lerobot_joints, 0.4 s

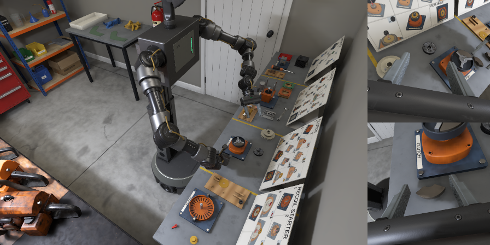R joints 53 40 -89 65 -39 34 -158, 510 -219 32, -2 79 -61, 100 2 0, 71. L joints 60 33 -91 103 -13 -31 -104, 583 41 173, 57 -59 -57, -72 -69 0, 66. Torso joints 922. Base. Camera 770 -975 1100, -41 58 -71, 85 52 -6
{"right_j1.pos": 53.0, "right_j2.pos": 40.1, "right_j3.pos": -88.9, "right_j4.pos": 65.4, "right_j5.pos": -38.7, "right_j6.pos": 34.0, "right_j7.pos": -157.8, "right_grip.pos": 65, "left_j1.pos": 60.1, "left_j2.pos": 33.3, "left_j3.pos": -91.1, "left_j4.pos": 103.0, "left_j5.pos": -13.3, "left_j6.pos": -31.4, "left_j7.pos": -104.4, "left_grip.pos": 60, "t1.pos": 921.9, "forward.pos": 0.0, "left.pos": 0.0, "turn_left.pos": 0.0}

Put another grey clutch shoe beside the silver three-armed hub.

{"right_j1.pos": 52.4, "right_j2.pos": 39.5, "right_j3.pos": -89.0, "right_j4.pos": 64.3, "right_j5.pos": -38.1, "right_j6.pos": 33.6, "right_j7.pos": -157.8, "right_grip.pos": 65, "left_j1.pos": 60.1, "left_j2.pos": 33.3, "left_j3.pos": -91.1, "left_j4.pos": 102.9, "left_j5.pos": -13.3, "left_j6.pos": -31.3, "left_j7.pos": -104.4, "left_grip.pos": 60, "t1.pos": 921.9, "forward.pos": -0.1, "left.pos": 0.0, "turn_left.pos": 0.0}
